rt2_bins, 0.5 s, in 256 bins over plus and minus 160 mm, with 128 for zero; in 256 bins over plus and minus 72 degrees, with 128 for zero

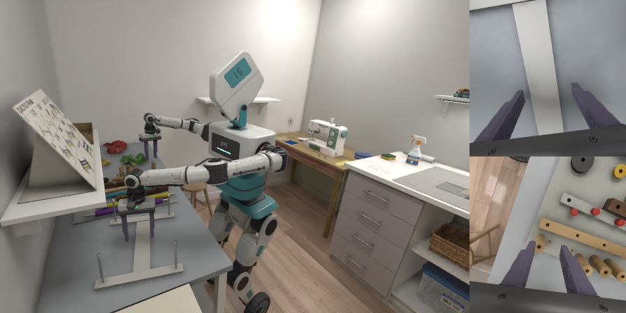R 244 -616 117, 1 1 -100, 100 3 1, 44. L 576 0 43, 0 0 -100, 91 -41 0, 85. Base. Camera 858 813 709, -65 -67 -35, -74 67 7

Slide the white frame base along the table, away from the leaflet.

0 118 118 118 127 129 121 167 128 128 128 128 128 128 86 128 128 128
